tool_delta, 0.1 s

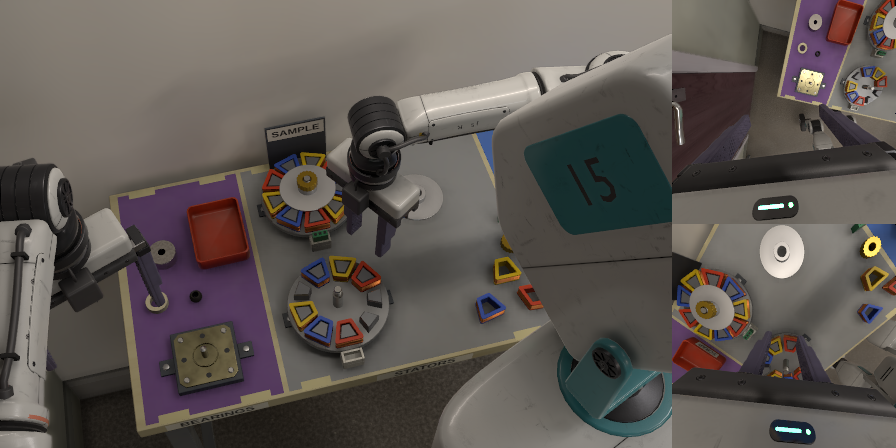R 38 1044 637, -1 100 1, 73 1 -68, 46. L -278 856 404, 0 100 0, 82 0 57, 128. Camera 1140, -1 85 53, 100 1 0

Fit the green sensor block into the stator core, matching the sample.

R557529500499500479498 L500500500500500500500
